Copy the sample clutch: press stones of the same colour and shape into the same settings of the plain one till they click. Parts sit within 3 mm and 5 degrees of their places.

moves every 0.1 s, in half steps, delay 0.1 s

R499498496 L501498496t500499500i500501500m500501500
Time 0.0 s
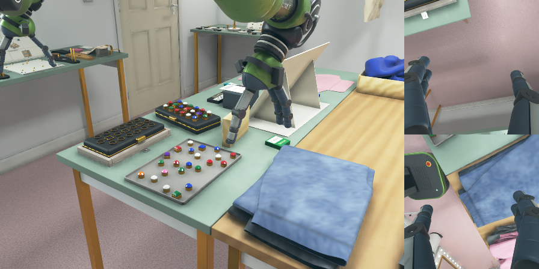C525 R530570409500600500582500558126t500425646i512574647m488574647e503489347 L366559507500600500418500443126t500575645i512426647m488426647e395501432

R502494498 L512498500500504500500t500491500i500509500m500509500
R512488502502504498500 L532500505500510500500t500488500i500512500m500512500
R525478507504508499500 L565504512500518500500t500489500i500511500m500511500
R536470512507512497500 L601508515500528500500t500489500i500511500m500511500
R548460514507514497500 L634510516500538500500t500489500i500511500m500511500
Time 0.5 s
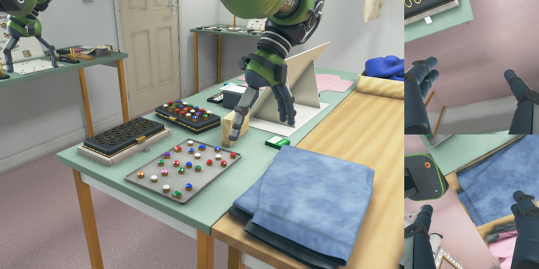C525 R532568410501600501583499556126t500425646i512574647m488574647e504488347 L372560509500600500415500448107t500563646i512439647m488439647e397502432

R557452518507516495500 L657512512500544500500t500489500i500511500m500511500
R564446517509518496500 L666512506500548498500t500489500i500511500m500511500
R564444517509518496500 L672512499502548498500t500489500i500511500m500511500
R565444514509518496500 L672512489502548498500t500489500i500511500m500511500
R565442514509518496500 L672514479500548498500t500499500i500501500m500501500
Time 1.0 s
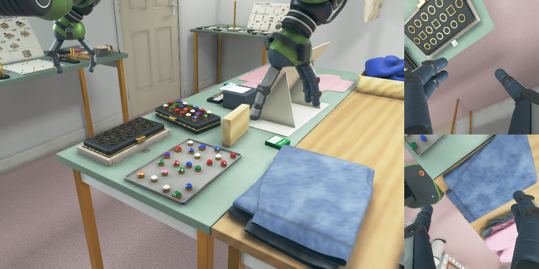C525 R545558415504600506589494545126t500425646i512574647m488574647e510482349 L405562511500600500403500477073t500546646i512455647m488455647e410504430

R565442510509518496500 L670514470500550498500t500494499i500505499m500505499
R565440510509518496500 L667512463500550498500t500499500i500501500m500501500
R564440505507518495500 L663512452500550500500t500494499i500505499m500505499
R565440503507520495500 L661512446500548500500t500498500i500503500m500503500
R561442501507518495500 L652512438500546500500t500495500i500504500m500504500
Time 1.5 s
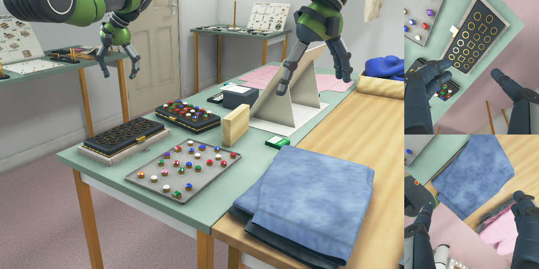C525 R559546418508599511594489533126t500425646i512574647m488574647e518475350 L440566505499600500401499513062t500540645i512461646m488461646e423506423

R559444500509518496500 L640510437500544498500t500500501i500501500m500501500
R549450500507514495500 L615508440500538498500t500501500
R538460496507512497500 L586506449500530498500
R522474494 L554504464500518500500
R509486496 L528500481500510500500
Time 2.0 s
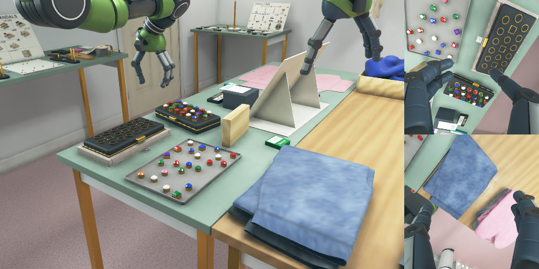C525 R571536419512598515597485521126t500425646i512574647m488574647e524469349 L466568493499600500409499541059t500539645i512462646m488462646e432508415

hold
R499496496
L498498498
hold
hold
hold
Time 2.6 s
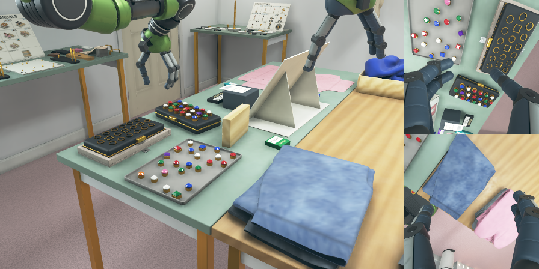C525 R571535419512598515597485520126t500425646i512574647m488574647e524468349 L468568492499600500409499542060t500539645i512462646m488462646e433508414

L499496496
L499496496
L499494494
L499496496
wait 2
R497500495 L499500496
R497510495e504502503 L499510496e503510505
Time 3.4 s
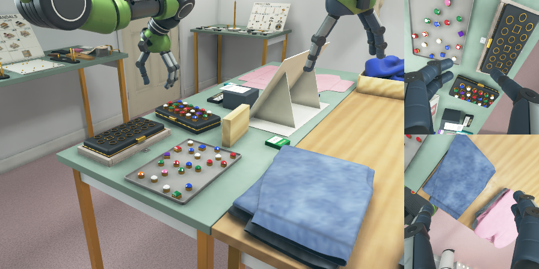C525 R571535419512598515597485520126t500425646i512574647m488574647e524468349 L468568492499600500409499542060t500539645i512462646m488462646e433508414

R497526495e504520503 L499526496e503526505
R497544495e504536503 L498544498e503542505
R497560495e505540505 L498560498e503550505
R499564496e505540505 L500564498e503552505
R499560496e505544505 L500560498e503552505
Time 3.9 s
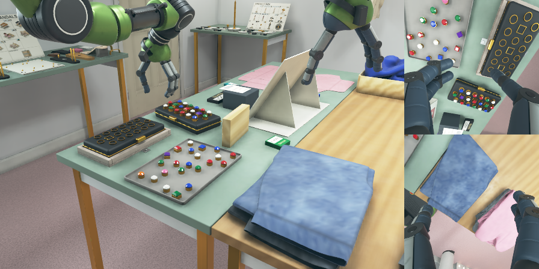C525 R571544419512598515597485521126t500425646i512574647m488574647e524474349 L468576492499600500409499542060t500539645i512462646m488462646e433514414

R499556496e504546503 L500556498e503552505
R497552493e504548503 L498552498e503552505
R497552493e504546503 L499552496e503552505
R497548493e504548503 L499548496e504552503
R497540495e502550500 L499540496e504552503
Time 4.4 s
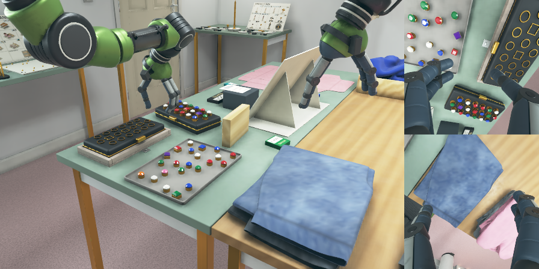C525 R571556419512598515597485521126t500425646i512574647m488574647e525485349 L468588492499600500409499542060t500539645i512462646m488462646e433525414

R497526495e502538500 L498526498e504538503
hold
hold
hold
L529498490500508500500t500498500i500501500m500501500
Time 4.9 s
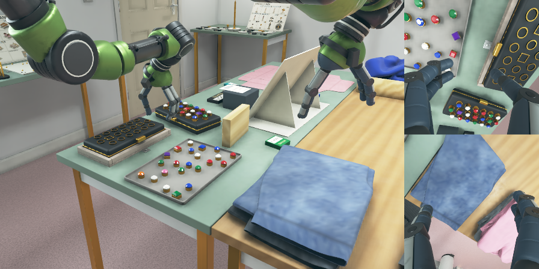C525 R571560419512598515597485520126t500425646i512574647m488574647e524493349 L468593492499600500409499542060t500539645i512462646m488462646e433533414

L557502481500520500500t500490500i500510500m500510500
L576524477500536498500t500488500i500512500m500512500
L576548477500550498500t500488500i500512500m500512500
L576566477500560498500t500488500i500512500m500512500
L576570477500566498500t500498500i500501500m500501500
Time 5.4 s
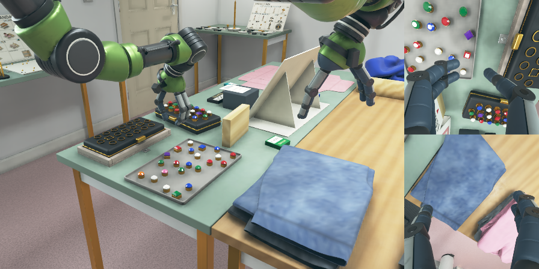C525 R571561419512598515597485520126t500425646i512574647m488574647e524493349 L481599488500600500423500564032t500525645i512476646m488476646e437532413

L568572479500564498500t500494498i500505499m500505499
L552572484500560498500t500499500i500501500m500501500
L533560489500548498500t500494499i500504499m500504499
L516544493500534498500t500491498i500507499m500507499
L505526495502520498500t500500501i500500501m500500501
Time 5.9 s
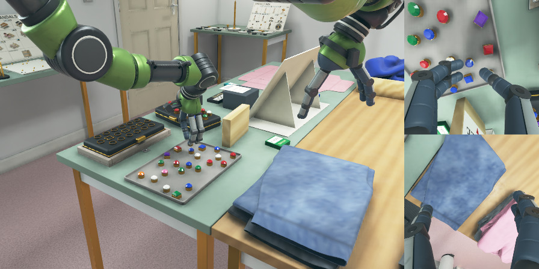C525 R571561419512598515597485521126t500425646i512574647m488574647e524493349 L491612486500600499452500588023t500520645i512479646m488479646e441531412

Lt500497500i500503500m500503500
Lt500503502i500498501m500498501
Li500500501m500500501
hold
Lt500501500
Li500501500m500501500
hold
L498498500
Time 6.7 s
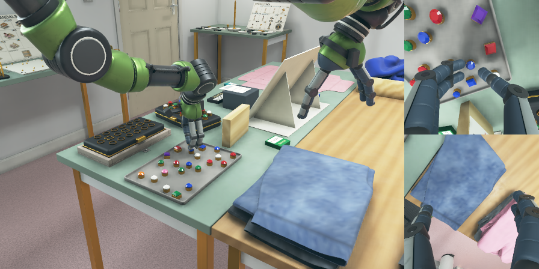C525 R571561419512598515597485520126t500425646i512574647m488574647e524493349 L492615486500600500457500590020t500519645i512482647m488482647e440531411

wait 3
L498512498
L497526495t500496500i500505500m500505500
L497530495t500495500i500506499m500506499
L499524496t500495500i500506499m500506499
L498512498t500495500i500506500m500506500
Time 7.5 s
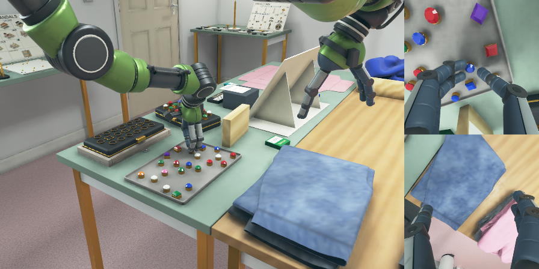C525 R571561419512598515597485520126t500425646i512574647m488574647e524493349 L491618486500600500457500590014t500517646i512485647m488485647e442530413

Lt500495500i500505500m500505500
Lt500497499i500501499m500501499
L498498498t500493496i500505497m500505497
L498482498t500488494i500508496m500508496
L496460499i500509496m500509496
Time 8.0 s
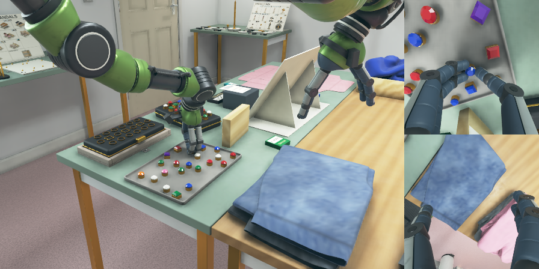C525 R571561419512598515597485520126t500425646i512574647m488574647e524493349 L491620486500600500457500590008t500513645i512488646m488488646e442529413

L486434507t500493498i500507498m500506498
L469420520t500493498
L446424542
L424438562i500507497m500507497
L408460579t500493497
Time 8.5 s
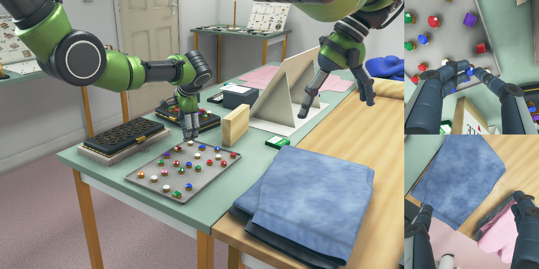C525 R571561419512598515597485520126t500425646i512574647m488574647e524493349 L486607490501600500457500590007t500513645i512488647m488488646e435533411

L400478585
L398490589m500506498
L398496587500500500500
L406500578
L421504565
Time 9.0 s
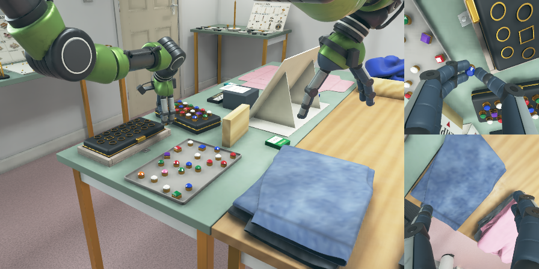C525 R571561419512598515597485521126t500425646i512574647m488574647e524493349 L466604509501600500457501590007t500513645i512488646m488488646e429531420

L444510545
L466514526
L483512511
hold
hold
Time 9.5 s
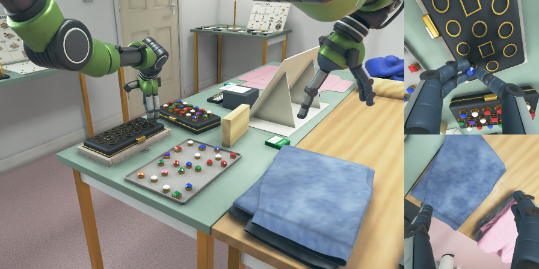C525 R571561419512598515597485521126t500425646i512574647m488574647e524493349 L456606516501600500457501590007t500513645i512488646m488488646e427529424

hold
L497506495
L497516495
L499518496
L498514498t500495498i500505498m500505498
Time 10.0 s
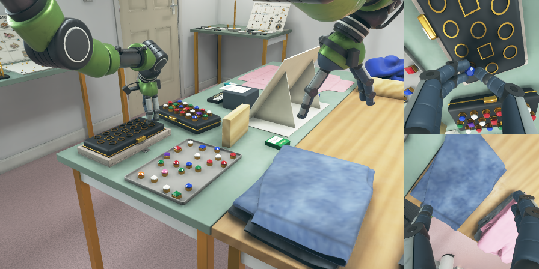C525 R571561419512598515597485521126t500425646i512574647m488574647e524493349 L456608517501600500457500590007t500513645i512488646m488488646e428529425

Lt500498499i500502499m500502499
Lt500501500i500499500m500499500
Lt500502500i500497500m500497500
L498496498t500503500i500496501m500496501
L498476498t500504500i500495501m500495501
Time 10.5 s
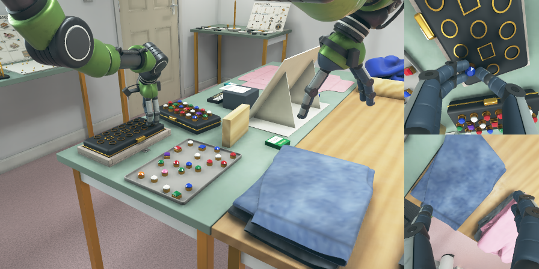C525 R571561419512598515597485520126t500425646i512574647m488574647e524493349 L456609517501600500457500590010t500515645i512487646m488487646e428528425

L501454494498500500500t500503500i500495501m500495501
L508452479489500496500
R497496493 L514470462479500492500t500501500
L514498464482500490500t500501500
L506516479489500494500
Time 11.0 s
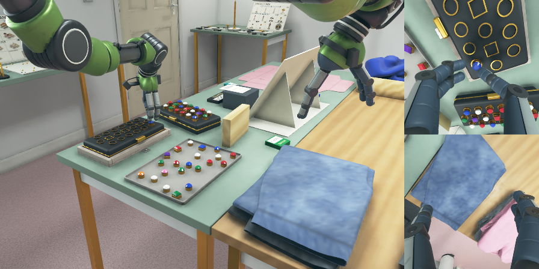C525 R571560419512598515597485521126t500425646i512574647m488574647e524493349 L458603513503600493457508590019t500518645i512482647m488482647e427529424

L500530490t500501500
L497532493
L498530491t500502501
Lt500505503
Lt500506503
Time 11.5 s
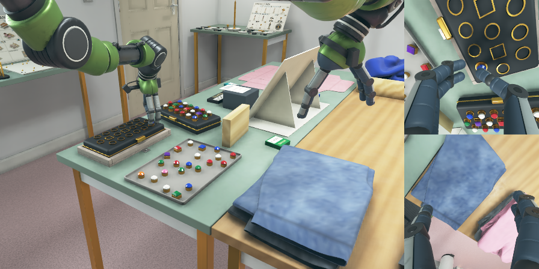C525 R571560419512598515597485521126t500425646i512574647m488574647e524493349 L458606512505600492458510590016t500515643i512482647m488482647e427529425

Lt500507504
Lt500508504
Lt500509505
L500512490t500511505
L500490492
L505480477496498499500t500512505
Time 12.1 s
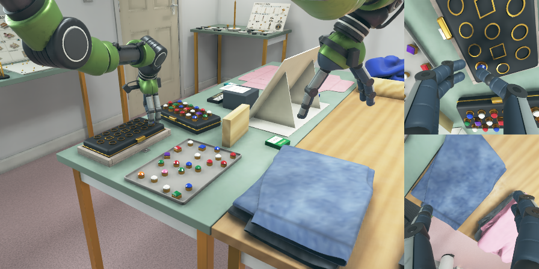C525 R571560418512598515597485520126t500425646i512574647m488574647e525492349 L458606512505600492457509590017t500516644i512482647m488482647e427529425

L511480449498494500500
L521486410500488502500
L526492375502480502500t500497498
L533496354503474505500t500494497
L534498346503470505500t500494497
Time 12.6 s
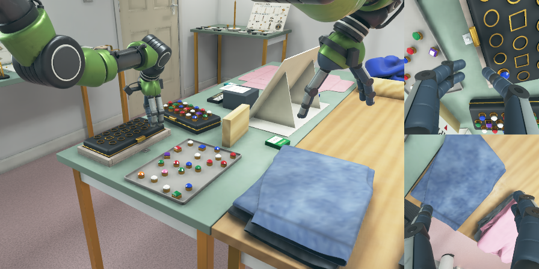C525 R571560419512598515597485521126t500425646i512574647m488574647e524493349 L462603498505600492451510586025t500525648i512482647m488482647e425535414

L534502346503468505500
L534504348503468505500t500498499
L534504348503466505500
L536502348503466505500
L536506348503468505500
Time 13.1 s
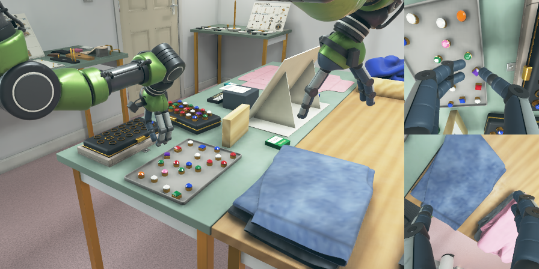C525 R571561419512598515597485521126t500425646i512574647m488574647e524493349 L469604466503600496432505573021t500520645i512482647m488482647e421542394

L536514348504468503500
L531528361504468503500
L527542383502470502500
L520550416502474502500
L513548450500480502500
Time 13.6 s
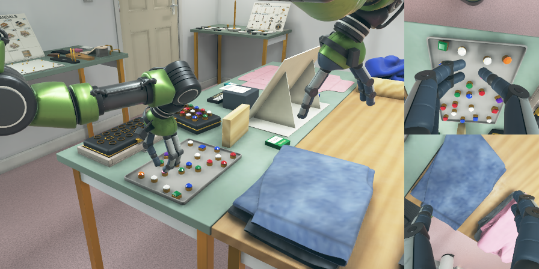C525 R571560419512598515597485520126t500425646i512574647m488574647e524493349 L476609438501600500417501556020t500520645i512482647m488482647e416544383

L505536475500488500500
L502520490500494500500
L499506496
hold
hold
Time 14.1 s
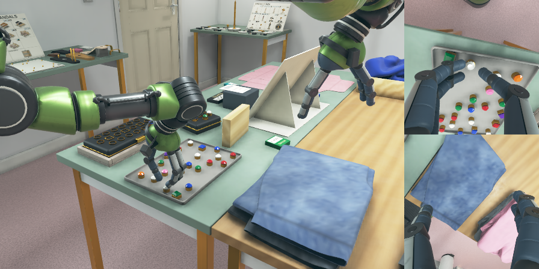C525 R571560419512598515597485520126t500425646i512574647m488574647e524493349 L477615433500600500413500550020t500520645i512482647m488482647e417544383

L498516500
L498530500t500496500i500504500m500505500
L498534500i500505500
L500524500t500496500i500505500m500505500
L500512500t500496500i500505500m500506500
Lt500496500i500505500m500506500
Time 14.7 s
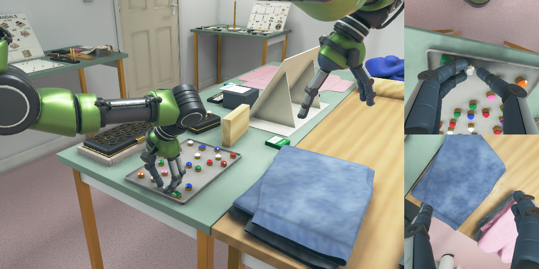C525 R571561419512598515597485520126t500425646i512574647m488574647e524493349 L477620434500600500413500550012t500516645i512486647m488487647e418544383

Lt500501500i500501500m500503500
L498498498t500496498i500504498m500503498
L498480498t500491496i500507497m500506497
L495458503t500489495i500508496m500507496
L491434523500508500500t500492497i500506498m500506498
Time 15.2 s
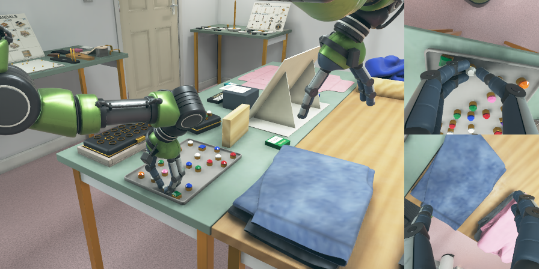C525 R571561419512598515597485520126t500425646i512574647m488574647e524493349 L477619434500600500413500550008t500514645i512489646m488489647e418544383

L482422549500516500500
L470428584500528500500m500506498
L460444612500538500500i500507497m500507497
L454464631500542500500i500508497
L452478641502544500500t500491497m500508497
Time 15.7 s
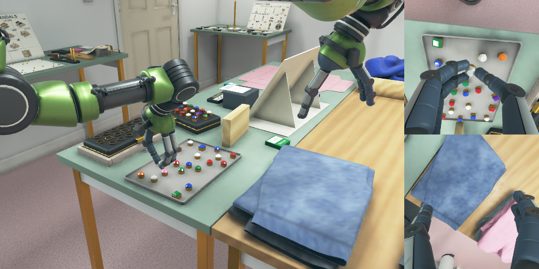C525 R571560419512598515597485520126t500425646i512574647m488574647e524493349 L473606445501600499421501561007t500513644i512488647m488489647e416544384

L451488645502546500500t500490496i500509496m500509496
L449496645502546500500t500489496i500510496
L449498645502546498500
L450498643504546499500
L452498643504546499500
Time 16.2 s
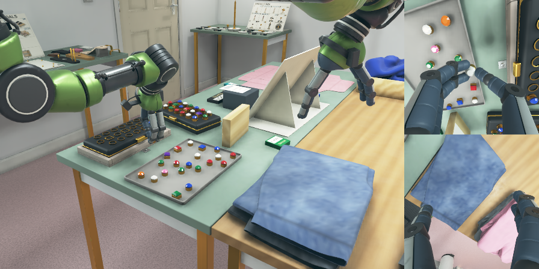C525 R571560419512598515597485520126t500425646i512574647m488574647e524493349 L462604478501600498447502585006t500513644i512489646m488490646e419542396

L452498641504544501500
L456500630502542500500
L463504611502538500500
L473510578502530498500
L484516548502522498500
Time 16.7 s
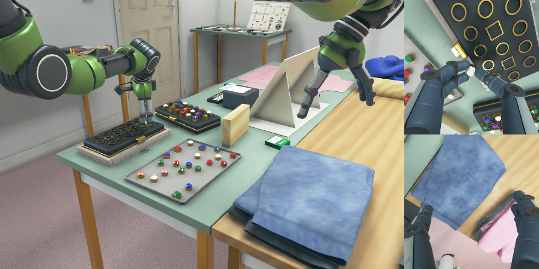C525 R571561419512598515597485520126t500425646i512574647m488574647e524493349 L453604505500600499474501597006t500513644i512489646m488490646e421537412

L492512521502514498500
Lt500494498i500507498m500506498
hold
hold
Li500507497
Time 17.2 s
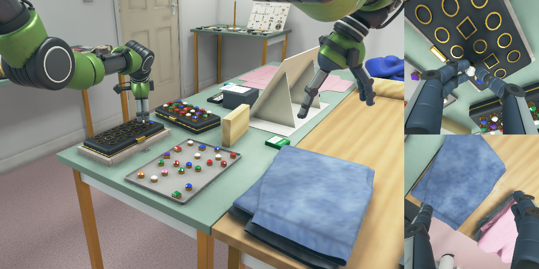C525 R571561419512598515597485520126t500425646i512574647m488574647e524493349 L451606510501600500482500598007t500514645i512489647m488489646e421536414

hold
L498504498
L499512496
L499516496
L501516496
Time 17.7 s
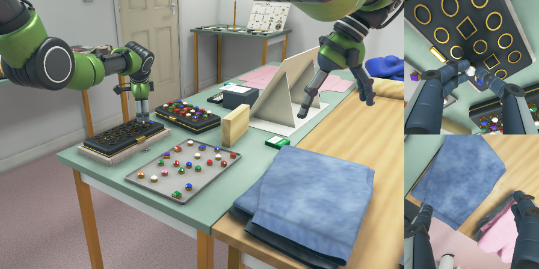C525 R571560419512598515597485521126t500425646i512574647m488574647e524493349 L451608510501600500482500598007t500514645i512489647m488489647e421536414

L501510496t500496499i500503499m500503499
Lt500501500i500501500m500501500
Lt500501500i500498500m500498500
Lt500502499i500497500m500497500
Lt500503499i500495500m500495500
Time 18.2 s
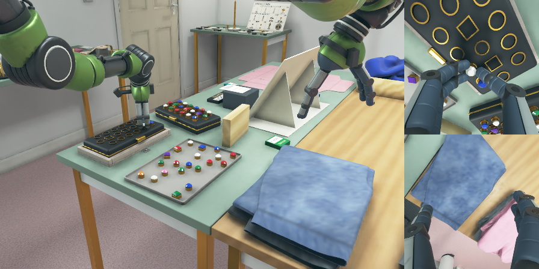C525 R571560419512598515597485520126t500425646i512574647m488574647e524493349 L451609510501600500482500598009t500516645i512489646m488489646e421536414

Lt500503500i500495501m500495501
L499500496i500494501m500494501
Lt500500501i500494501
Lt500499500i500495501
Lm500498500
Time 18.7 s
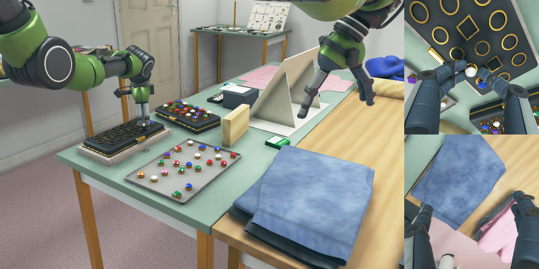C525 R571561419512598515597485521126t500425646i512574647m488574647e524493349 L451610510501600500482500598018t500519645i512484646m488483647e421536414

L498484498i500497501
L498460498i500496501
L500450488494500499500t500501500i500497501
L505460468482500496500i500500499
L506486462478500495500i500501500
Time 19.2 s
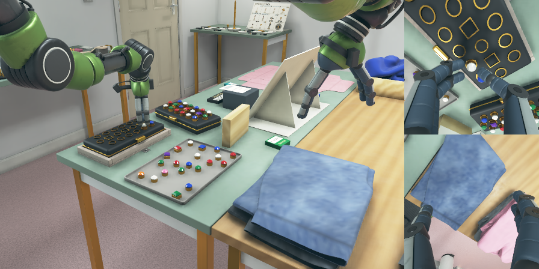C525 R571560419512598515597485520126t500425646i512574647m488574647e524493349 L452604509501600498482502598020t500518645i512480647m488481647e420536413

L504508472482500496500t500501501
L501524486
L498534491
L498530491
L498528489t500503501
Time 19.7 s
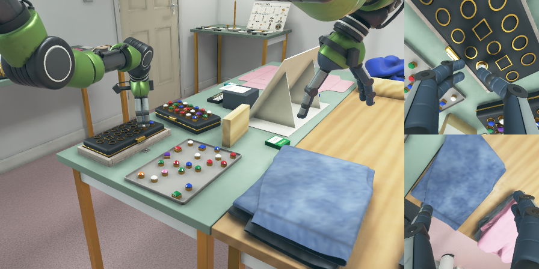C525 R571560419512598515597485521126t500425646i512574647m488574647e524493349 L452606505503599490482510598017t500516644i512481647m488481647e421536414

Lt500505502
hold
L499524487496500501500t500506503
L499524487t500507503
Lt500508504
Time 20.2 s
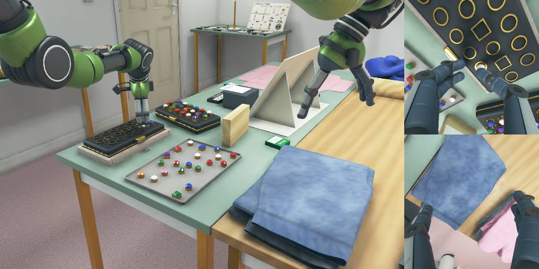C525 R571560419512598515597485521126t500425646i512574647m488574647e524492349 L452606505502600491482509598017t500516643i512481647m488481647e421536414

L499520487t500509504
L500502492
L504482491t500511504i500499500m500499500
L526480481496506499500t500511504
L556482465500514498500
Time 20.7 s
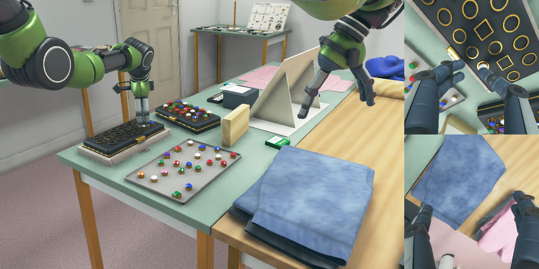C525 R571561419512598515597485520126t500425646i512574647m488574647e525492349 L453605504502599490482510598024t500523647i512481647m488481647e421536414

L585488444503528496500t500499500
L607492428505538497500t500494498
L616496422505546497500
L621500421507550497500t500496498
L622502423507550495500
